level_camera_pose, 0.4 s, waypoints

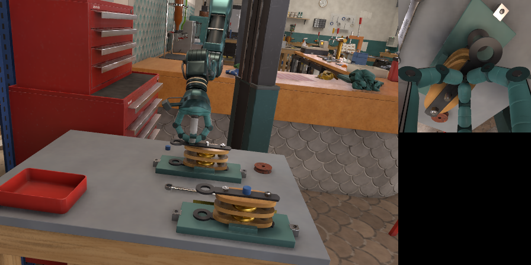R 11 338 881, 0 100 -1, -3 1 100, 9, tips 0 -12 137, 11 6 137, -11 7 137. Base. Camera 1277, 3 33 94, 100 -10 0
R503585470500600499497501600009t500500500i500500500m500500500 B500500500

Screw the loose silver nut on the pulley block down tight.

R503585470500600500498500600000t500499500i500500501m500500501
